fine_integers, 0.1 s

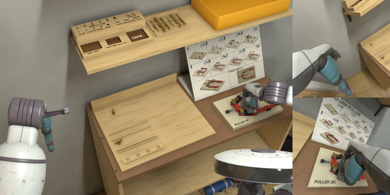R 625 -364 74, 9 2 -100, 94 -34 7, 5, tips 24 40 134, 27 77 135, 9 54 92. L 643 495 317, 0 0 -100, -100 0 0, 119, tips 22 14 152, 30 -130 154, 6 -130 154. Base. Camera -136 444 1195, 64 -26 -72, -40 -92 -2
62546,-36448,7380,25465,17818,1337,500,2424,3996,13365,2665,7651,13539,891,5423,9248,64332,49524,31737,22209,-22181,-16,11900,2152,1358,15193,2991,-12963,15359,582,-13016,15446,0,0,0

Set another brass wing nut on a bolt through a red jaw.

62535,-36455,7692,25470,17824,1307,502,2445,3954,13364,2667,7656,13534,892,5427,9233,64357,49519,31707,22209,-22182,-16,11900,2152,1358,15193,2991,-12963,15359,582,-13016,15447,-4,10,1
